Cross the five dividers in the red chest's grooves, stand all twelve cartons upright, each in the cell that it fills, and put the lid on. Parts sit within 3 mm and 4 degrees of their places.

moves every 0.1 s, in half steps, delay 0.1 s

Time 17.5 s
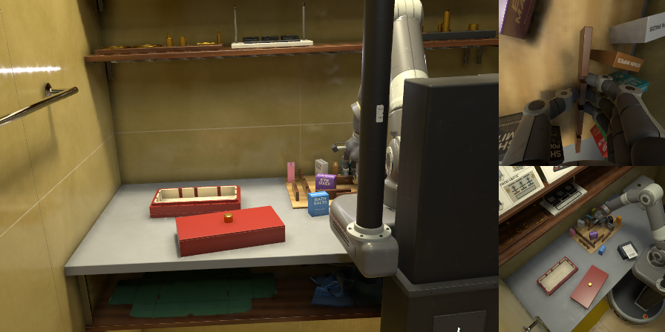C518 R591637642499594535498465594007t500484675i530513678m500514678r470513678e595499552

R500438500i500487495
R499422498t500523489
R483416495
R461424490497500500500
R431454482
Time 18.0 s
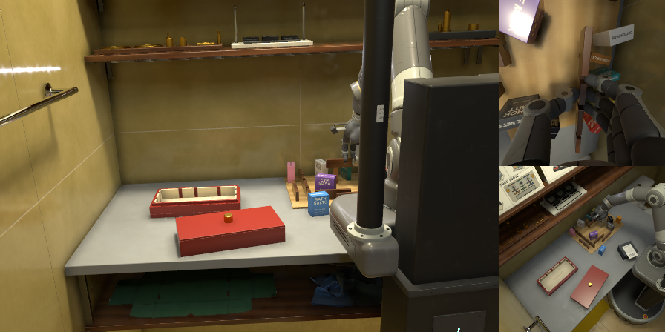C518 R589619641499594535498465594005t500485675i530513678m500513677r470513677e595492542

R407482475497500500500
R396496471494500499500
R398498470
R396498471497500500500e468500495
R396498471496500501500
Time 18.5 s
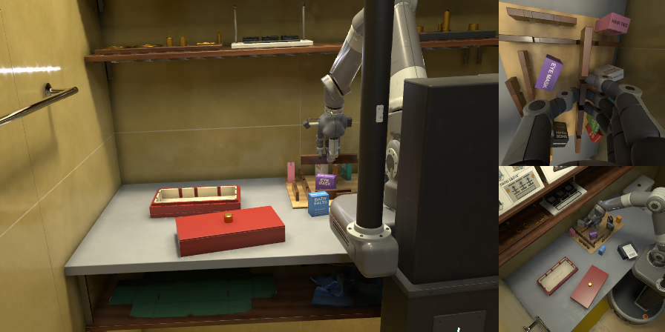C518 R563615634499595532498468595005t500485675i530513678m500513677r470513677e585490536

R398498473496498501500
R398500470496498501500
R398500470497500500500
R396498471497500500500
R396500471496498501500
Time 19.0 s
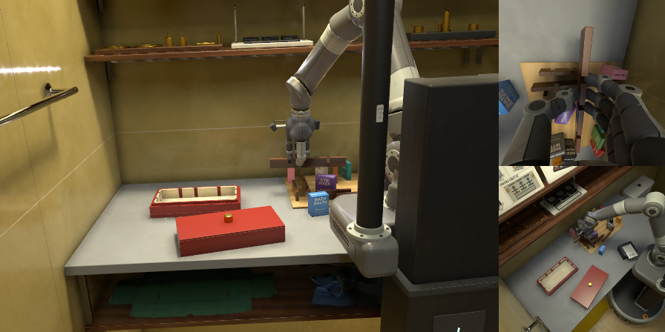C518 R535614626499596529498471596005t500485675i530513678m500513677r470513677e575491536

R398500470496498501500
R398500470497500500500
R396502471497500500500
R396506471497500500500
R398510473496500501500
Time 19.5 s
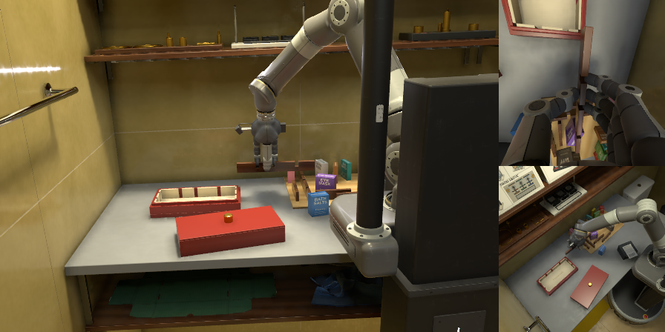C518 R506615619499597525497475597005t500485675i530513678m500513677r470513677e563495537

R396512471
R398512470497498500500
R398510470497498500500
R398510473496500501500
R398512473
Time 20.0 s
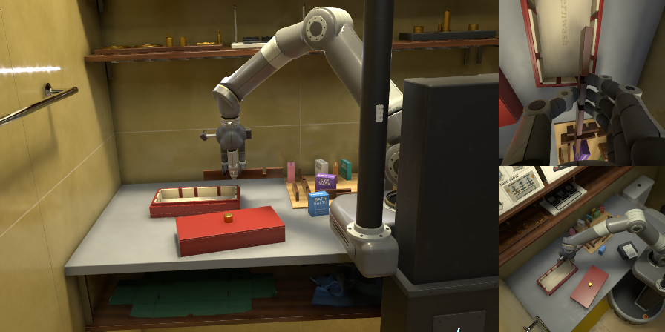C518 R477618611500598522497478598005t500485675i530513678m500513677r470513677e548504540

R399512471498498501500
R398510470497498500500
R402510472496500501500
R410512475
R425510478498500501500
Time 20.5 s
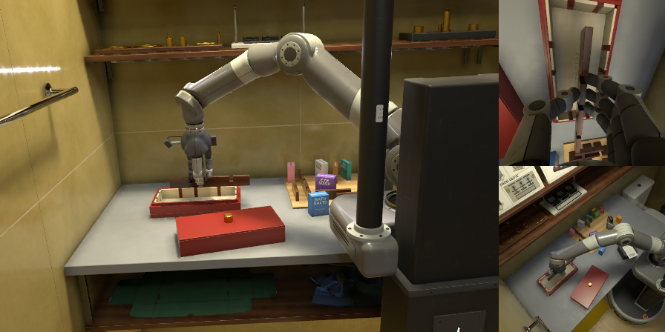C518 R450621603500598518497482598005t500485675i530513678m500513677r470513677e531518541

R452508485
R474510493
R490506498
R497502500
hold
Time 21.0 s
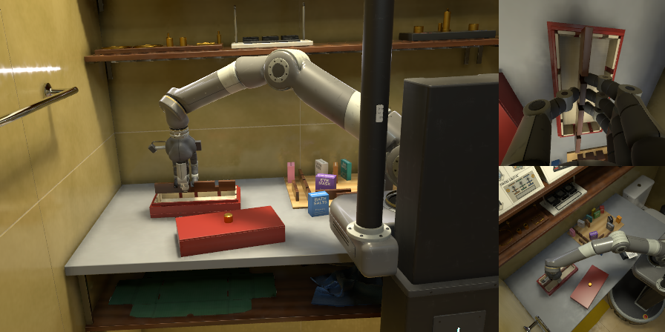C518 R440624600500598518496482598005t500485675i530513678m500513677r470513677e522528541

hold
R503500497497498500500
R503502495494496499500
R502506496495496504500
R502508499498498507500
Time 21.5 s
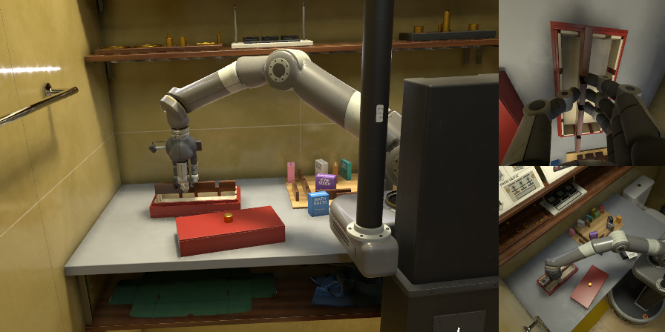C518 R440624600499599515495485599005t500485675i530513678m500513677r470513677e523528542

R502512499
R502516499
R503514500
R506506501
R504506499500500497500
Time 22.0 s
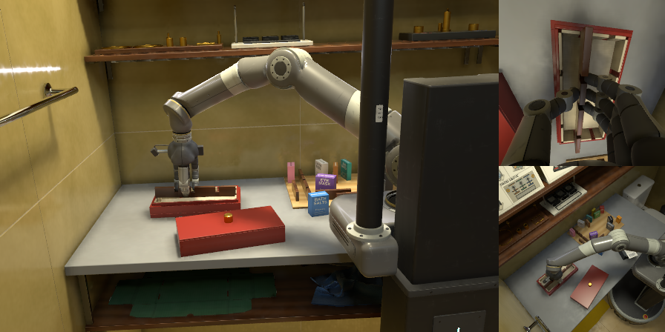C518 R441628600496599515495485599005t500485675i530513678m500513677r470513677e524527543

R500510500501500494500r500490497
R497518500
R497520500500500497500
R500520500
R500520500
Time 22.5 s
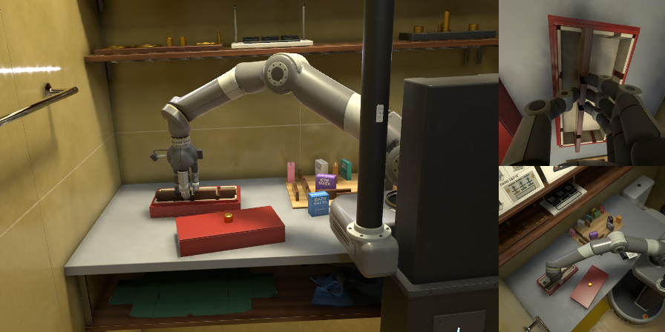C518 R440632600499599515494485599005t500485675i530513678m500513677r470513678e522530543

R500512500
hold
hold
R500498500t500517492i500490496m500491497r500492497
Rt500506498i500497499m500497499r500497499
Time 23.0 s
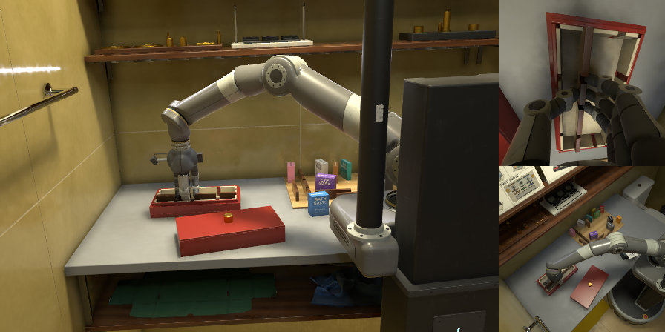C518 R440634600500599515494485599005t500485675i530513678m500513677r470513678e521532543

Rt500499500i500501500m500501500r500501500
R500498500t500498500i500502500m500502500r500502500
Rt500497500i500503500m500503500r500503500
Ri500503500m500503500r500503500
Rt500498500
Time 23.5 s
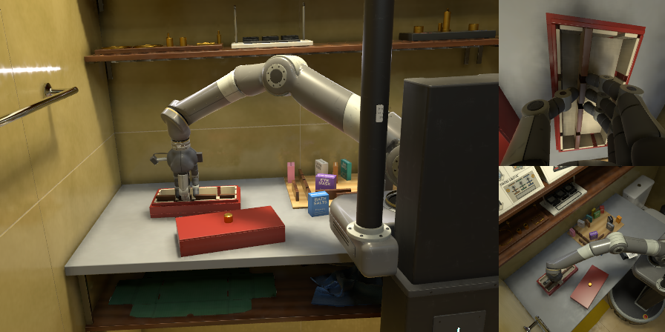C518 R440634600499599515494485599011t500481676i530516678m500516678r470515678e521532543

Ri500502500r500503500
R502498499
R502490499
R503480500t500504500i500496500m500496500r500495500
R514478501497502500500
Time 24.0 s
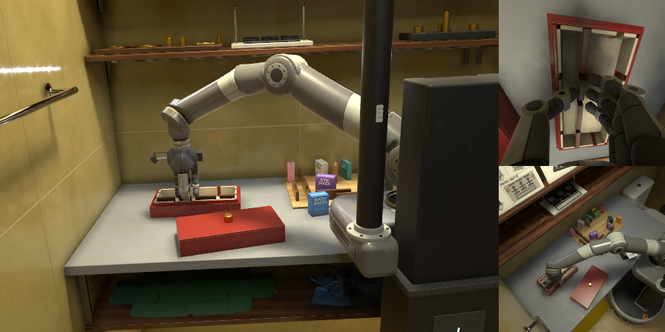C518 R440632600499599515494485599014t500480676i530518678m500518678r470518678e522531543

R527482501494502499500t500505500i500496500m500495500
R535490502493502501500t500505500i500495500m500495500r500494500
R538496502492504499500t500505500i500495500m500495500r500495500
R530500502492504499500t500505500i500495500m500495500r500495500
R518500500t500505500i500495500m500495500r500496500
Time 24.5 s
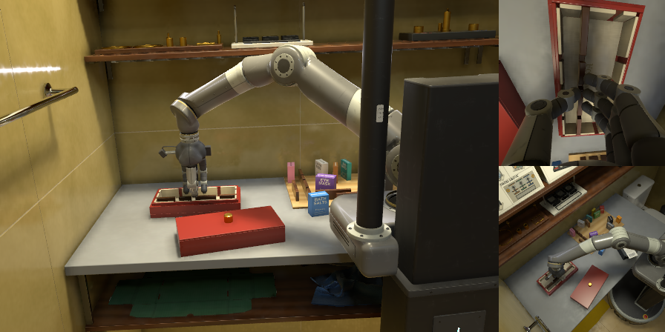C518 R448629600500600510497490599000t500487676i530511678m500511678r470510678e526526544

R510498500497500500500t500502499i500499499m500499499r500498499
Rt500505498i500498499m500497499r500497499
Rt500503499
Rt500503499i500499500
R503502500
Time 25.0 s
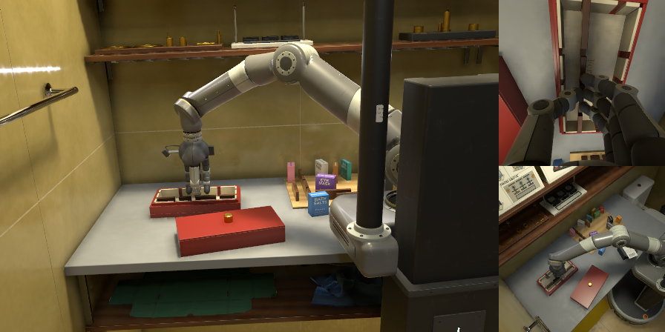C518 R450629600500600508497492600000t500490676i530507677m500510678r470506677e528525545

R503508500
R500512500
R500510500
R499508498
R500508500e504504507
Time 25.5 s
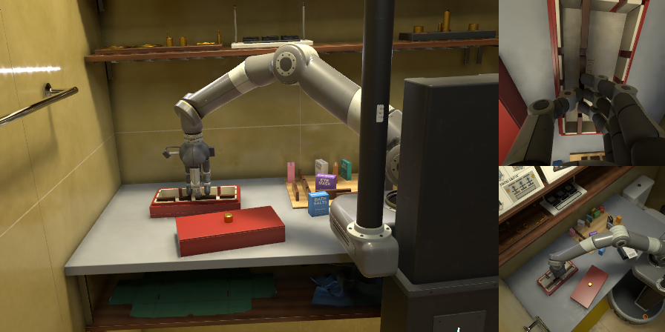C518 R450630600500600508497492600000t500490676i530506677m500510678r470505677e528525546

R502508499
hold
hold
R499508498
R497508497
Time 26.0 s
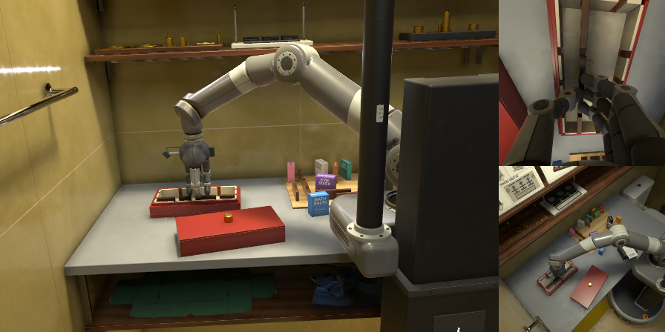C518 R450630600500600508497492600000t500490676i530506677m500510678r470504677e528525546

R497508497
hold
hold
hold
R500502497
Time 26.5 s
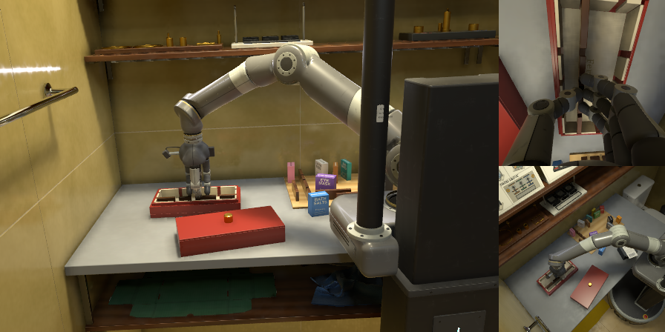C518 R450630600500600508497492600000t500490676i530506676m500510678r470504676e528525546

R500498497
hold
hold
hold
R505484503500504500500t500501499i500501500m500498499r500501500
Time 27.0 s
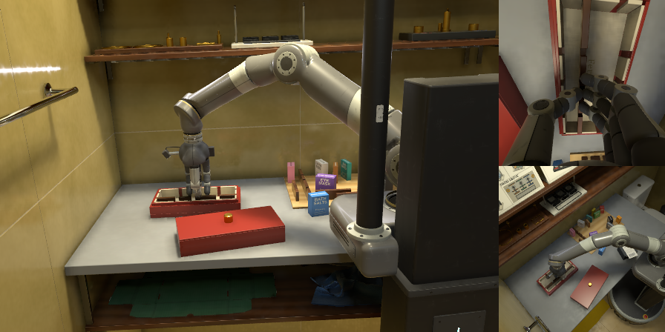C518 R450630600500600508497492600000t500490676i530506677m500510678r470505677e528525546

R515470509500508500500t500497500i500506501m500502500r500506501
R538470518500518500500t500491500i500510501m500507500r500511501
R560480529500528500500t500490500i500511501m500508500r500512501
R573488536500534500500
R577494538500536500500
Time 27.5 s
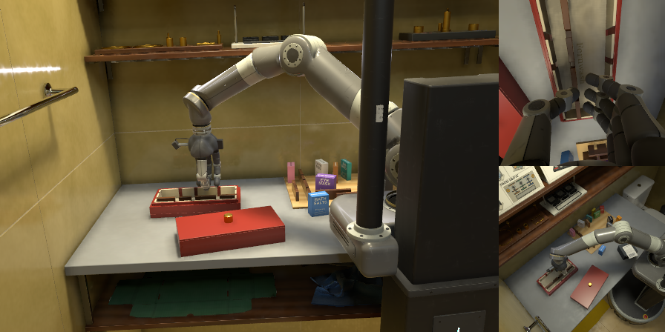C518 R460624604501600508513492599011t500482676i530516678m500516678r470515678e533520546

R576498536500536500500
R576498536500538500500
R575496535500538500500
R576496536499536498500
R574498537499536498500
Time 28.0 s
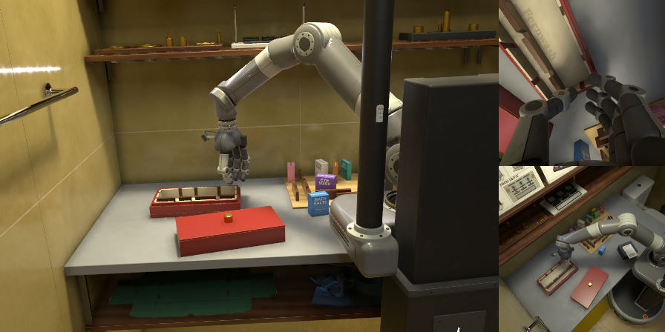C518 R481623614503600507547492588016t500479676i530519678m500518678r470518678e542513547

R577498538500536500500
R576498536500536500500
R576496536500538500500
R574498537499538498500
R574498537499536498500
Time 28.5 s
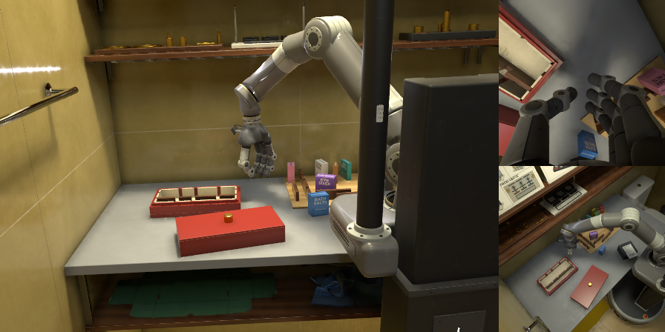C518 R502623624505600505575493566016t500479676i530519678m500518678r470518678e549509549

R577498538500536500500
R577496538500536500500
R576496536500536500500
R576498536502536499500
R576498536502536499500e525502518
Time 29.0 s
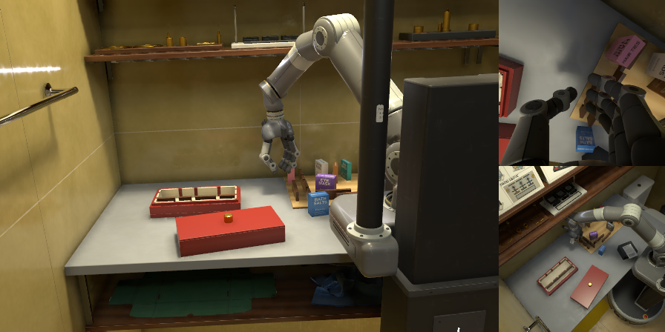C518 R523622634506600503593493536016t500479676i530519678m500518678r470518678e555508552

R574498537499536498500
R566498534499532498500
R556500527500526500500
R541498518500520500500
R529500513500514500500
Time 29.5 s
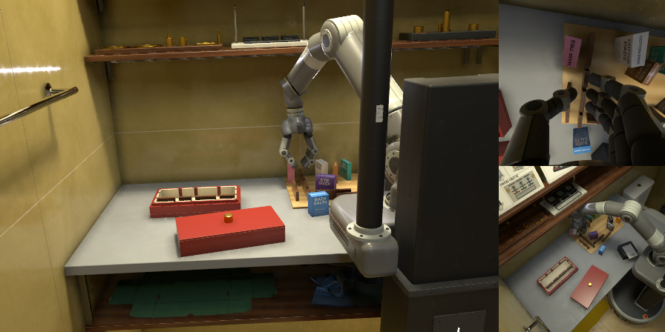C518 R541622642507600500599493507016t500479676i530519678m500518678r470518678e561510557

hold
R503500500
hold
hold
R499516496502500499500
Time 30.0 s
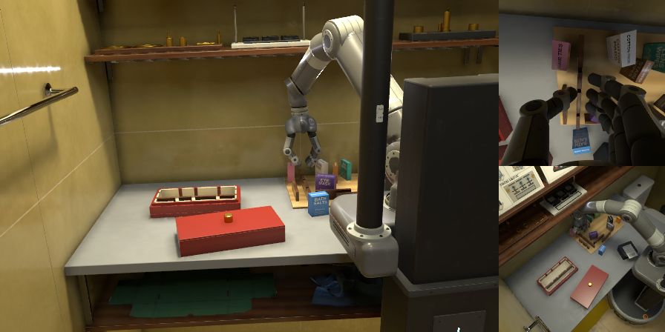C518 R543622643507600500600493503016t500479676i530519678m500518678r470518678e562510557

R498534491
R498552491
R499558498t500504500i500495500m500495500r500495500
R500550500m500494500r500494500
R500534500t500505500i500494500m500494500
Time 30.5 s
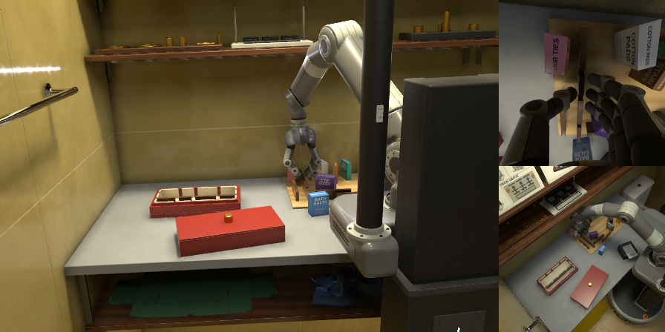C518 R543633642508600500600492503013t500480676i530517678m500516679r470516678e560513560

Rt500505500i500494499m500494499r500494499
R502504499t500499500i500494499m500499499r500499499
R500502500t500505498i500497499m500496499r500497499
Rt500514494i500494497m500492497r500493497
Rt500524489i500490495m500488495r500488495
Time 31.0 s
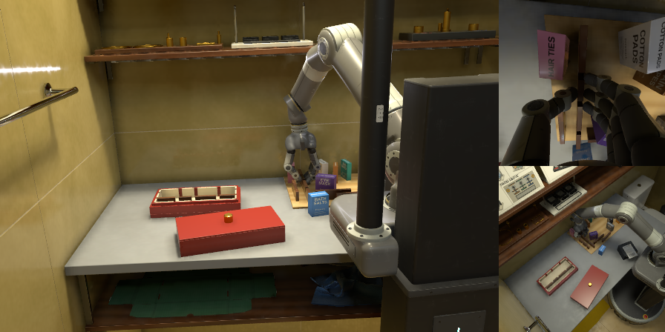C518 R543636642508600501600492503008t500482676i530512678m500512678r470513678e559515561

Rt500525488i500489495m500487495r500487495
R500496500i500488495m500487494
R500480500
R500460497504500499500
R501436494513500500500
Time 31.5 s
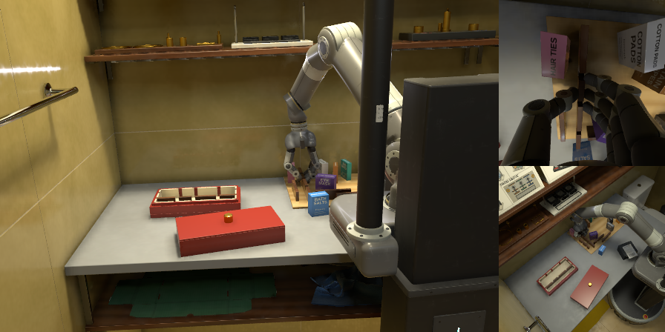C518 R543634642508600501600492503005t500484675i530512678m500512678r470512678e559514560

R501420492521500501500
R503418487530500502500
R503428485534500501500
R500440484534500501500
R495448484534498501500
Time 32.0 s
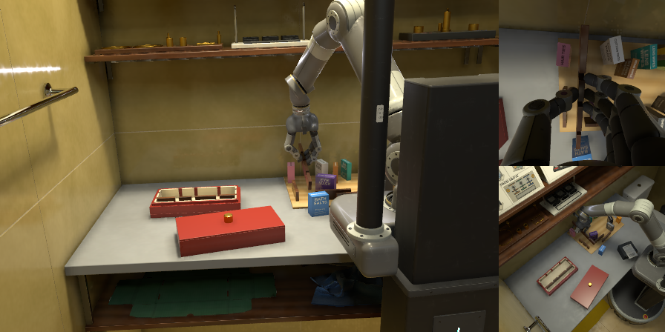C518 R543614640507596526600492501005t500484675i530512678m500512678r470512678e562498543

R476456473520488496500
R452462460506478492500
R441480456501472489500
R438498455500470487500
R439506457500470487500
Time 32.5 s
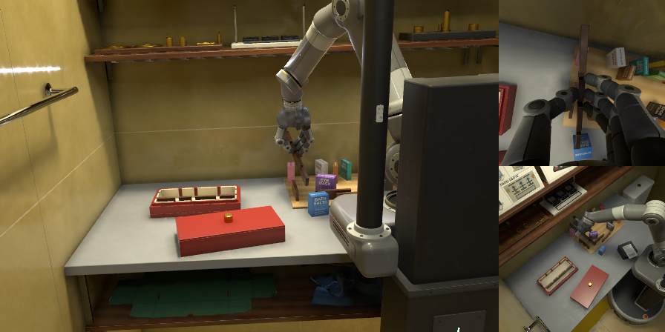C518 R533605631506592539598486517005t500484675i530512678m500512678r470512678e563490527

R439508460498470488500
R439512460498470488500
R438514462498468488500
R435514465501468489500
R436512469501470489500
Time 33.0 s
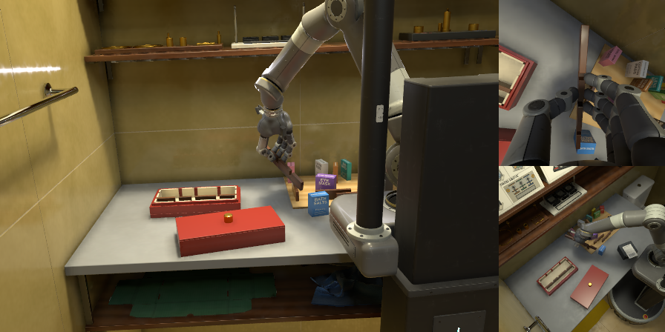C518 R515608620505591540586476545005t500484675i530512678m500512678r470512678e559491523

R433514472498468488500
R430516474498468488500
R428514479501468489500
R425514481501468489500
R422514484500468487500
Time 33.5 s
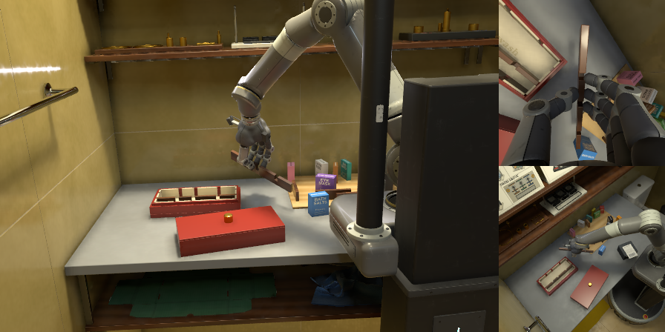C518 R496612614503591542565467568005t500484675i530512678m500512678r470512678e551494524

R417516487498468488500
R413514491498466488500
R411514492498466488500
R409512496491466489500
R410512501484468490500
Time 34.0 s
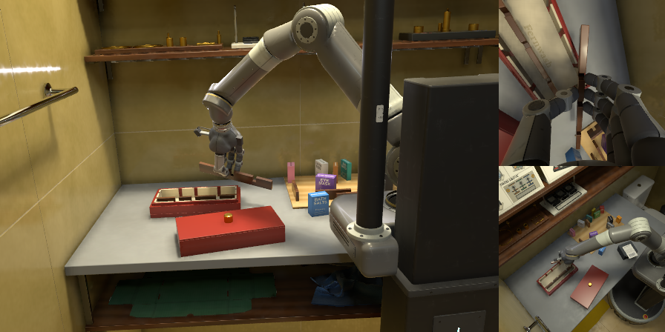C518 R472616611501592540536462585005t500484675i530512678m500512678r470512678e540502528

R417510506478472492500
R424508508477474493500
R432508509475476495500
R438508509475478497500
R445508509479480499500
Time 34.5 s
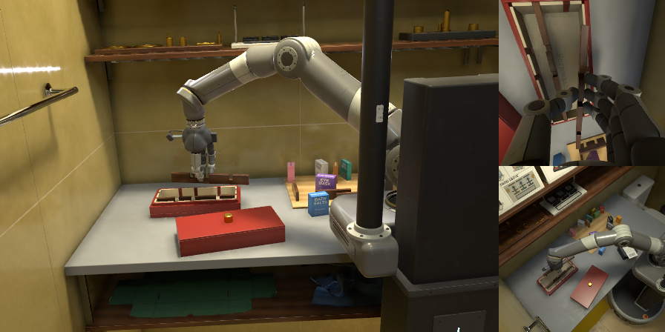C518 R451619612501598520511480597005t500484675i530512678m500512678r470512678e529521542

R455506508482484500500
R463506505484488500500
R474510506490492500500
R484512503493494501500
hold
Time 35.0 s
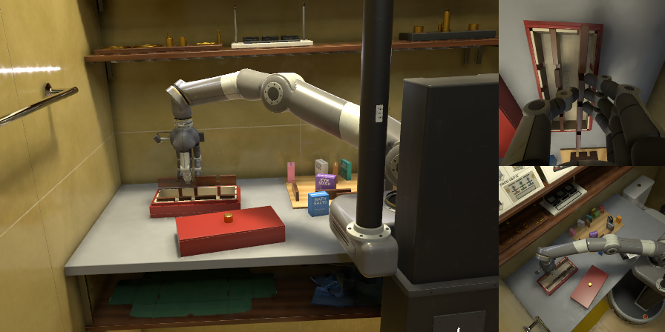C518 R441622613500600505498495600005t500484675i530512678m500512678r470512678e521544551

hold
hold
hold
R502502499499498498500
R505504496
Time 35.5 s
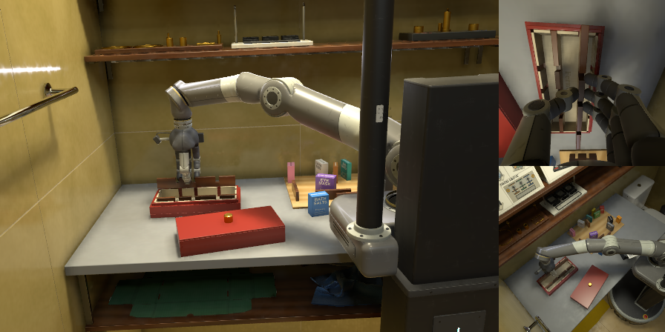C518 R440622613500600504497496600005t500484675i530512678m500512678r470512678e520547552

R503506497500498503500
R502506499499500506500
R502512499501500504500
R500516500
R503512500
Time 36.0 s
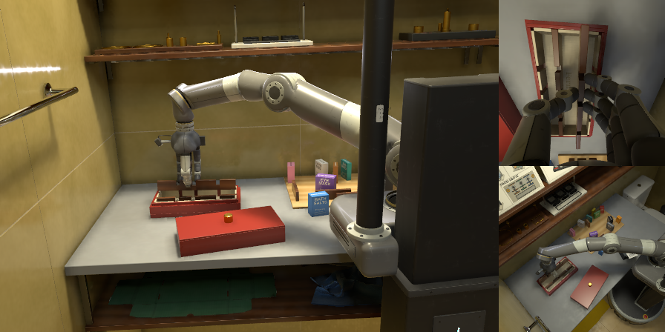C518 R441625613497600504496496600005t500484675i530512678m500512678r470512678e521544552

R506508501
R503508500499500498500
R500510500499502496500
R500516500501502494500
R497518500
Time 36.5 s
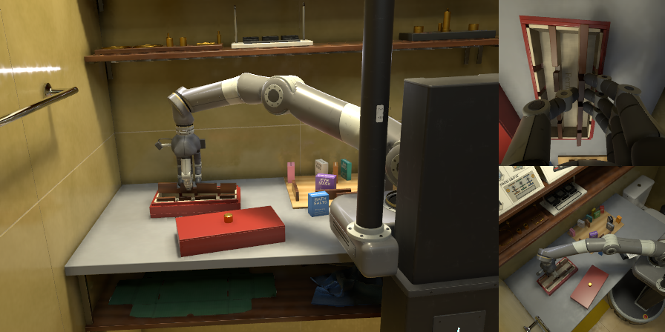C518 R441627613499600503497497600005t500484675i530512677m500512678r470512678e521546552

R497524500
R497524500
R497526500
hold
hold
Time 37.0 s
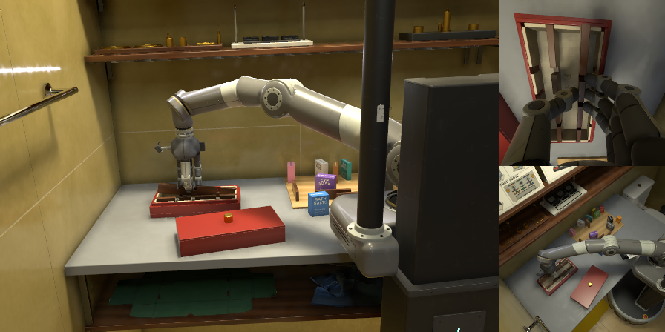C518 R441630613500600504497496600005t500484675i530512677m500512678r470512678e520548552

hold
R499502498500500497500
R500494497
R500490497502500496500
R500486497502500493500
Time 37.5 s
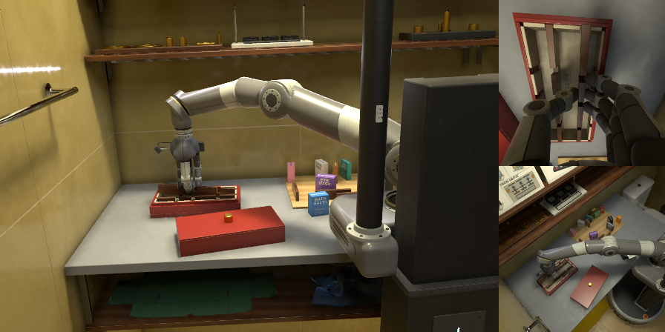C518 R441630613501600504497496600005t500484675i530512678m500512678r470513679e519548552

R500490497502500493500
R502494499502500493500
hold
R500498500500500497500
R500500500
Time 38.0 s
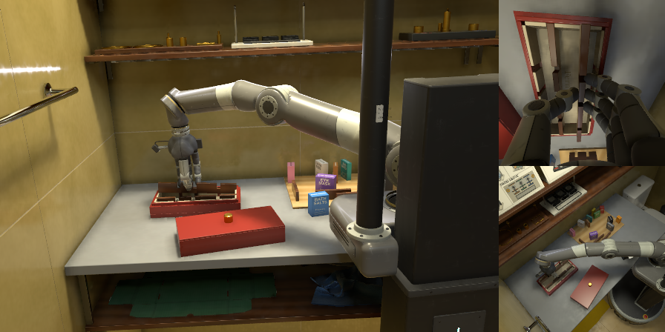C518 R441627612506600506497494600005t500484675i530512678m500512678r470513679e517552550

hold
hold
R502500499
R502502499497500500500
R500506497
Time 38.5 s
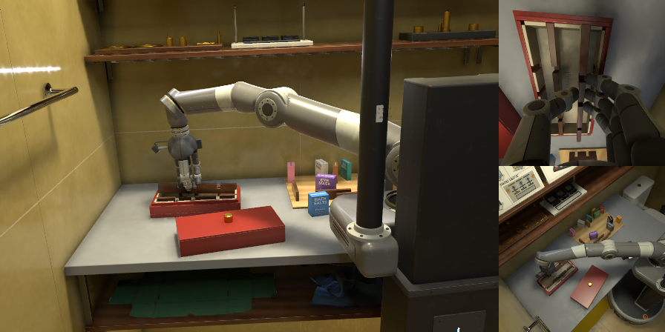C518 R441628612507600506496494600005t500484675i530512678m500512678r470513679e516554550

R500512500
R500516500t500522489m500486494r500486493
R500516500
R500514500
hold
